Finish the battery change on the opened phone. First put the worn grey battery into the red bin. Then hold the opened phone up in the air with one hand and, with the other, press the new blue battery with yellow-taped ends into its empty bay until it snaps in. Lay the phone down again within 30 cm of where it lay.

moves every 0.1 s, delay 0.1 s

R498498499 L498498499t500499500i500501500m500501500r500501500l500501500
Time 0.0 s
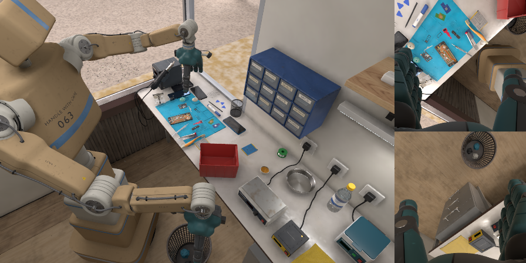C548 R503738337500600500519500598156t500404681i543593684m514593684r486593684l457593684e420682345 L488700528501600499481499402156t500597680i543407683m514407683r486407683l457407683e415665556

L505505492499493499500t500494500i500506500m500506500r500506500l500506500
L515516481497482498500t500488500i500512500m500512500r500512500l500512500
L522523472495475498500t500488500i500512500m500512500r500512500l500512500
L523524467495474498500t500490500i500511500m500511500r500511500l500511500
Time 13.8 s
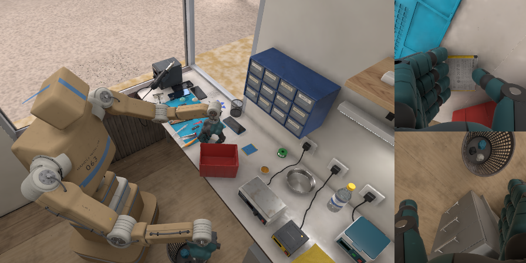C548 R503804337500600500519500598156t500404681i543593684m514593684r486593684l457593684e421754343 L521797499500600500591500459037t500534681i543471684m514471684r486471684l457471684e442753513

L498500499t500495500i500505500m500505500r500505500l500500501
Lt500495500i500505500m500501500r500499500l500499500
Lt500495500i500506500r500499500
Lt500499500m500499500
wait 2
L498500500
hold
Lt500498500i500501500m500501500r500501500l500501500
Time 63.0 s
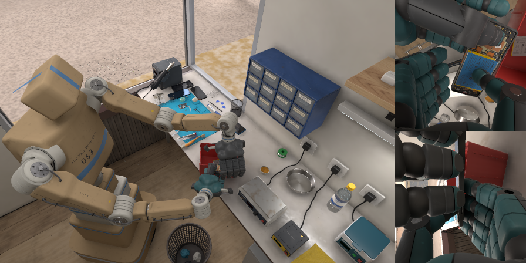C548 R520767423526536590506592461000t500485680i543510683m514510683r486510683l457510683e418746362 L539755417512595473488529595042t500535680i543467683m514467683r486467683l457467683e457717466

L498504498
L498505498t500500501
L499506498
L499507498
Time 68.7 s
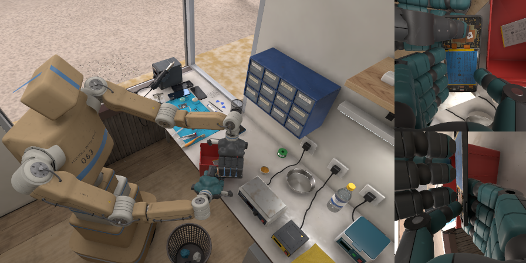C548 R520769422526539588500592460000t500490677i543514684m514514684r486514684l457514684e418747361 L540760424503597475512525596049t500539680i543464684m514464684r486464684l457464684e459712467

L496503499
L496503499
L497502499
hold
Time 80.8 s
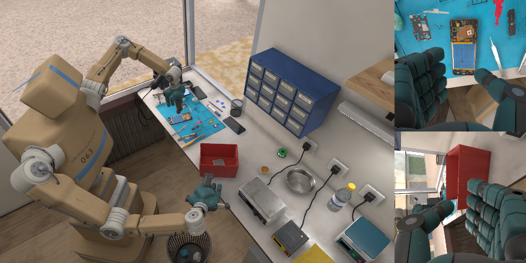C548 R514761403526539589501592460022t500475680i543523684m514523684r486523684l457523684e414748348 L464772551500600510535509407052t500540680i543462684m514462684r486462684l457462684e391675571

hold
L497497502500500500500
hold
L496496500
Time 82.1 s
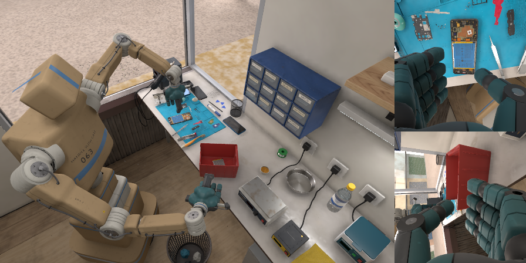C548 R514761403526539588501592460022t500475680i543523684m514523684r486523684l457523684e414748348 L464772551499600509535509407052t500540680i543462684m514462684r486462684l457462684e391676571

hold
hold
hold
hold
hold
hold
hold
hold
hold
hold
hold
hold
hold
hold
hold
hold
hold
hold
hold
hold
hold
hold
hold
hold
hold
hold
hold
hold
hold
hold
hold
hold
L497497500
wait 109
done
